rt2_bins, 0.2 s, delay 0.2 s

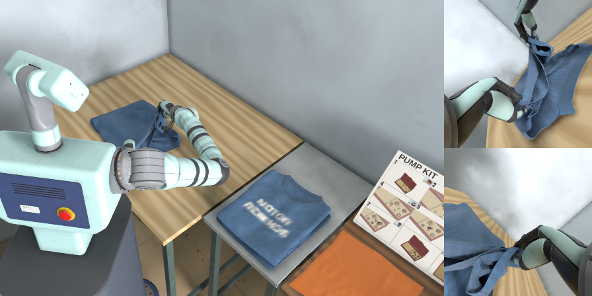R 608 -143 112, 40 35 -85, 63 57 53, 0, tips 14 36 102, 18 48 105, 3 47 104. L 436 -55 43, 43 16 -89, -83 -31 -46, 0, tips 14 -34 103, 18 -46 105, 4 -46 104. Base. Camera -652 -495 1174, 72 5 -69, 12 -99 5

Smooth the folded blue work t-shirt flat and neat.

0 122 133 128 128 128 131 255 128 128 128 128 128 128 128 128 128 128 128 128 128 128 128 255 128 128 128 128 128 128 128 128 128 128 128 128
